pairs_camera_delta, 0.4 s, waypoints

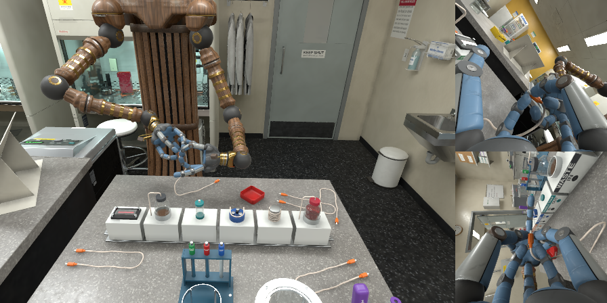R -219 2 1212, 62 59 -52, 38 35 86, 30, tips 0 -25 179, 25 0 179, 0 25 179, -24 0 179. L -212 20 1192, -99 -7 -15, 15 -76 -63, 6, tips 0 13 162, 116 0 177, 0 -13 162, -116 0 177. Base. Camera 812, 2 -88 -47

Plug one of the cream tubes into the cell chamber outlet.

R: position x=+0 y=+0 z=+0 rotation rx=-0.1 ry=+0.0 rz=+0.3 grip=+1 thumb thumb_x=+0 thumb_y=+1 thumb_z=+0 index index_x=+1 index_y=+0 index_z=-1 middle middle_x=+0 middle_y=+1 middle_z=-1 ring ring_x=+0 ring_y=+0 ring_z=+0 | L: position x=+0 y=+0 z=+0 rotation rx=+0.0 ry=+0.1 rz=-0.3 grip=-6 thumb thumb_x=+0 thumb_y=-7 thumb_z=-7 index index_x=+0 index_y=+0 index_z=+0 middle middle_x=+0 middle_y=+13 middle_z=-9 ring ring_x=+0 ring_y=+0 ring_z=+0 | base forward=+0 left=+0 turn_left=+0.0
